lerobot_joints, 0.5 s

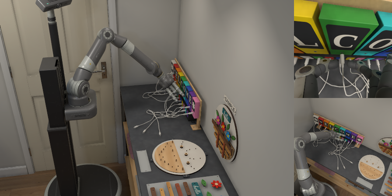R joints -50 43 -42 104 57 8 57, 761 142 970, 66 -8 -74, -3 -100 9, 21, tips 0 -23 158, 30 125 157, 0 21 160, -30 125 157. Torso joints 765. Base. Camera 215 -1890 2144, 13 85 -50, 99 -16 -1
{"j1.pos": -49.9, "j2.pos": 43.0, "j3.pos": -42.2, "j4.pos": 103.7, "j5.pos": 56.9, "j6.pos": 7.9, "j7.pos": 57.1, "grip.pos": 14, "thumb_x.pos": 0.0, "thumb_y.pos": -23.1, "thumb_z.pos": 157.6, "index_x.pos": 30.3, "index_y.pos": 125.1, "index_z.pos": 156.7, "middle_x.pos": 0.0, "middle_y.pos": 20.8, "middle_z.pos": 160.0, "ring_x.pos": -30.3, "ring_y.pos": 124.8, "ring_z.pos": 156.7, "t1.pos": 764.7, "forward.pos": 0.0, "left.pos": 0.0, "turn_left.pos": 0.0}

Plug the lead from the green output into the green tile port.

{"j1.pos": -49.9, "j2.pos": 42.7, "j3.pos": -42.3, "j4.pos": 103.9, "j5.pos": 56.7, "j6.pos": 8.0, "j7.pos": 57.0, "grip.pos": 14, "thumb_x.pos": 0.0, "thumb_y.pos": -23.0, "thumb_z.pos": 157.6, "index_x.pos": 30.3, "index_y.pos": 125.4, "index_z.pos": 156.3, "middle_x.pos": 0.0, "middle_y.pos": 20.8, "middle_z.pos": 159.9, "ring_x.pos": -30.3, "ring_y.pos": 125.2, "ring_z.pos": 156.3, "t1.pos": 764.6, "forward.pos": 0.0, "left.pos": 0.0, "turn_left.pos": 0.0}
